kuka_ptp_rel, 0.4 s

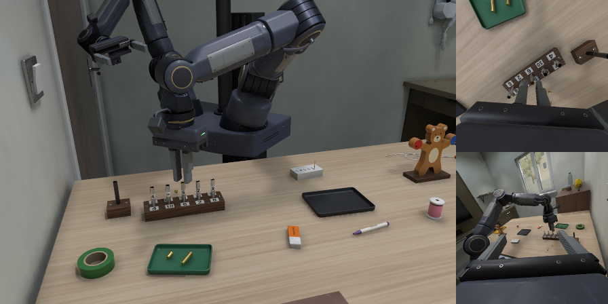R joints 7 3 -3 128 71 72 61, 353 -70 313, 18 98 -10, 95 -20 -22, 110. L joints 36 45 49 87 124 -73 37, 521 281 87, 0 0 -100, 18 -98 0, 16. Torso joints 517. Camera 1034 776 426, -75 -54 -37, -58 81 -2

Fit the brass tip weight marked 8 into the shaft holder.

L: PTP_REL {A1 -1.67, A2 -1.28, A3 2.12, A4 -1.11, A5 1.52, A6 -6.14, A7 -9.34}
L: GRIP(21.4)
